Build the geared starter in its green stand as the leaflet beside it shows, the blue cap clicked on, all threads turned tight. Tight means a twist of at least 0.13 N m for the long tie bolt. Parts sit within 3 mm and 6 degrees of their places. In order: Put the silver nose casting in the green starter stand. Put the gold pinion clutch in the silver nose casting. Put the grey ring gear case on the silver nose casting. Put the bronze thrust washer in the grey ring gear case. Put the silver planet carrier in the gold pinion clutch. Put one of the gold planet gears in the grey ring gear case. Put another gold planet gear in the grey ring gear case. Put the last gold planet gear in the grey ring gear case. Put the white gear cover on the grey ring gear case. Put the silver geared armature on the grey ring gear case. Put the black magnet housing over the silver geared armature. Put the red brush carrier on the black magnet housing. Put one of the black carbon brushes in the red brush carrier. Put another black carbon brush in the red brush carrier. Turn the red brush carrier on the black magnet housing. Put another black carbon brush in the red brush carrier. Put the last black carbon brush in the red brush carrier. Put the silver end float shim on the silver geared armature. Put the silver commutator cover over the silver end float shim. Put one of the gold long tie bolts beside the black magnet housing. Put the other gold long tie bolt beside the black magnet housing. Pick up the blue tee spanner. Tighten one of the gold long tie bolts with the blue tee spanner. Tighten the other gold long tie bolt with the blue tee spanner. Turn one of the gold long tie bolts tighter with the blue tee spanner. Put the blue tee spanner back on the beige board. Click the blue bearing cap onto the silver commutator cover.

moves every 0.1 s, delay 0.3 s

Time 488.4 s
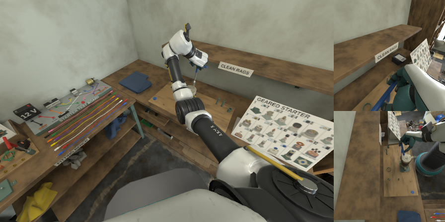C550 R546584412514581557597499476026t511518624i516575625m506543573r490540565l479539559e521586322 E485550

R499499498506506499500
R498499497511512497500
R497499497511515496500
R497499498508514497500
R498499499505510499500
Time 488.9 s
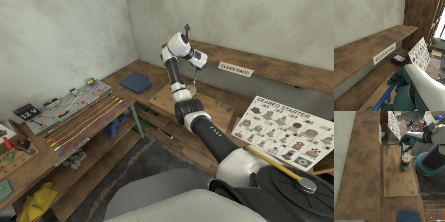C550 R546584412521576561595499469026t511518624i516575625m506543573r490540565l479539559e520587321 E485550

hold
hold
hold
R499498499501505500500
R499498499501509500500
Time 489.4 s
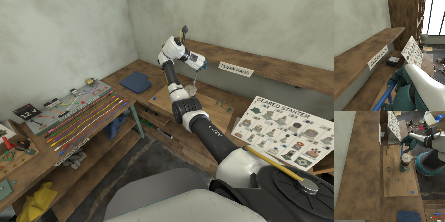C550 R546584412531571563590499456027t510518624i516576626m506543573r490540565l479539559e519584321 E485550

hold
hold
hold
hold
hold
